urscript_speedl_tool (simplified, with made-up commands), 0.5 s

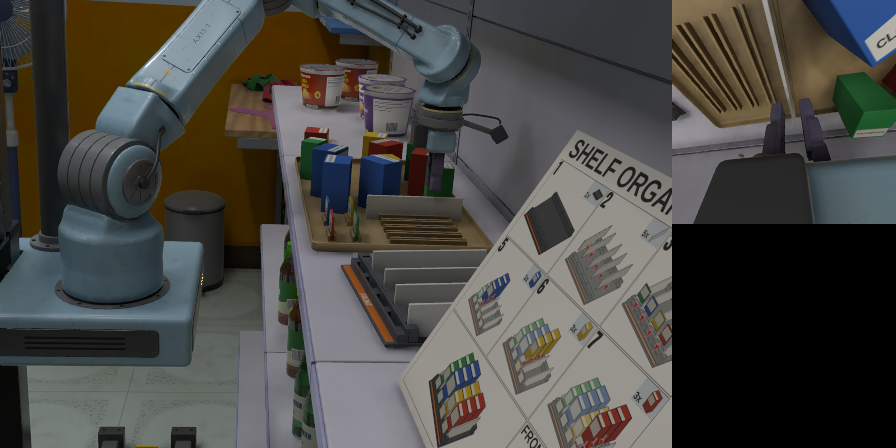R 178 343 1283, 0 100 -1, -10 1 100, 16. Base. Camera 413, 2 31 95, 100 -6 0

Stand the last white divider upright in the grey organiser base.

speedl(in_tool([0.001, 0.005, 0.053, -0.02, 0.00, 0.00]), a=5)
rq_move(198)
set_base([0.000, 0.000, 0.000])
